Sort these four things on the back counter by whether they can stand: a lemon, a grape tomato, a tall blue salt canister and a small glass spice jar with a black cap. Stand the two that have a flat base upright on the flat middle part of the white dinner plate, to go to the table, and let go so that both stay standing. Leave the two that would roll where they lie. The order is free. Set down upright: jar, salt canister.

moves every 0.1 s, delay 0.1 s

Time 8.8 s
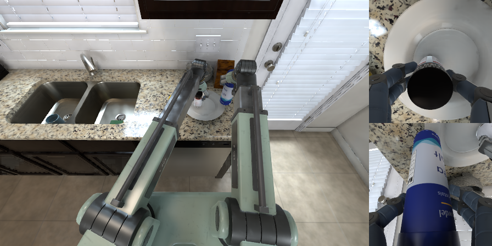C555 R559633407509577563401500513059t500457645i512534647m488533647e551592344 L519667413506599516593500462042t500530646i512472647m488472646e506608381

L499500498t500505500i500495500m500495500
L499497497t500517500i500482500m500484500
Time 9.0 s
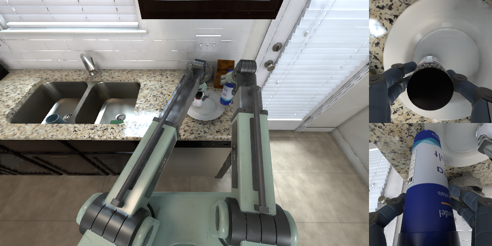C555 R559633407509577563401500513059t500457645i512534647m488533647e551592344 L519668413506599516593500462046t500532645i512470647m488470646e506608381

L498492496t500519500i500480500m500481500
L496484490t500514500
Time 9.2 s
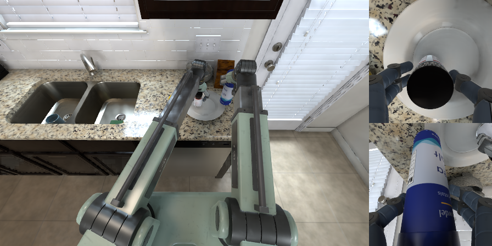C555 R559633407509577563401500513059t500457645i512534647m488533647e551592344 L519667413506599516593500462064t500542646i512460647m488461647e506608380

R498499500500499500500 L492477483
R489499501500497500500 L485469477i500498500
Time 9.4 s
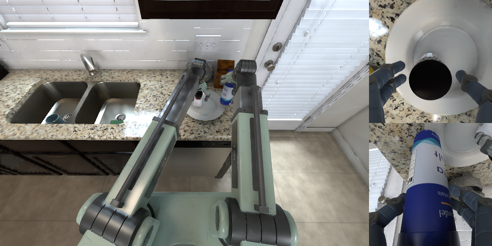C555 R559633407508577563401500513059t500457645i512534647m488533647e551592344 L518664411506599516593500462082t500550646i512451647m488452647e505607379

R476499502499495500500 L477464475
R459499504499493501500 L466466479
